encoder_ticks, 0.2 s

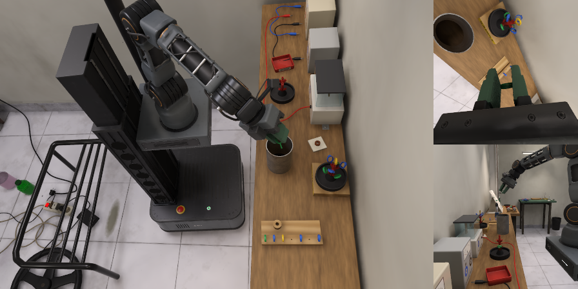R joints 47 1 104 27 48 52, 424 -301 285, 57 -13 -81, 74 -34 58, 20. Torso joints 462. Base. Camera 376 -771 1028, -13 52 -84, 99 1 -15
2586,2062,3227,2357,2591,2635,20,462,0,0,2048

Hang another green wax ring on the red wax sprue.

2507,1969,3308,2296,2595,2468,19,462,0,0,2048
